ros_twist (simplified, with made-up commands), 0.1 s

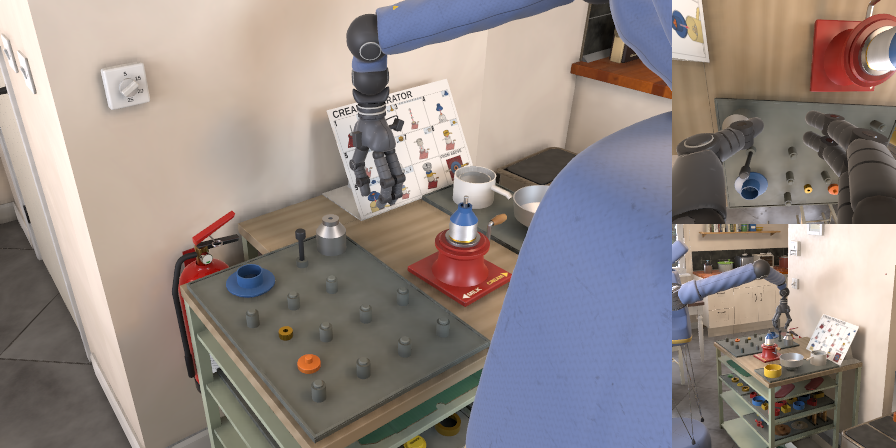R 846 -40 183, -8 -1 -100, -98 -19 8, 53, tips 0 -39 177, 15 37 178, -15 37 178. Base. Camera -289 521 849, 80 -33 -51, -39 -92 -3

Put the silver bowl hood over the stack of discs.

twist: {linear: {x: 0.148, y: 0.142, z: -0.090}, angular: {x: -0.03, y: 0.02, z: 0.00}}
gripper: {position: 0.053}
thumb: {thumb_x: 0.000, thumb_y: 0.000, thumb_z: 0.000}
index: {index_x: 0.000, index_y: 0.000, index_z: 0.000}
middle: {middle_x: 0.000, middle_y: 0.000, middle_z: 0.000}
cmd_vel: {linear: {x: 0.000, y: 0.000}, angular: {z: 0.00}}
